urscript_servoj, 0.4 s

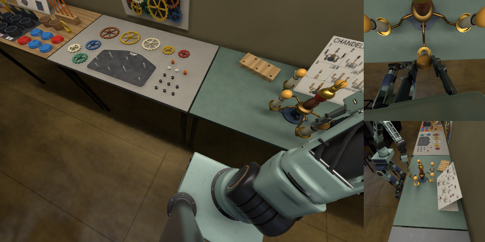R joints 21 26 -18 103 10 53 -57, 424 -275 185, 0 0 -100, 24 -97 0, 42. Torso joints 368. Base. Camera -25 161 683, 40 18 -90, 42 -91 0
servoj([0.3660, 0.4611, -0.3083, 1.7893, 0.1730, 0.9225, -0.9911])
rq_move(177)
set_torso([0.368])
set_base([0.000, 0.000, 0.0000])

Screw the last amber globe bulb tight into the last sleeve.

servoj([0.2258, 0.4960, -0.4917, 1.7812, 0.2873, 0.9419, -0.1830])
rq_move(185)
